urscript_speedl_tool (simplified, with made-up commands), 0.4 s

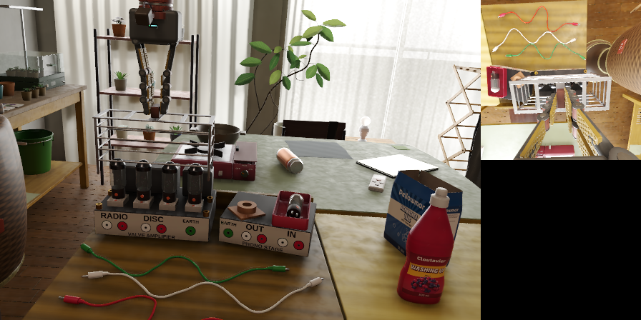R -160 157 821, 0 100 0, -100 0 3, 17. Base. Camera 445, 2 31 95, 100 -6 0

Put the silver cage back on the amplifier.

speedl(in_tool([0.000, 0.002, 0.029, 0.00, 0.00, 0.01]), a=5)
rq_move(255)
set_base([0.000, 0.000, 0.000])
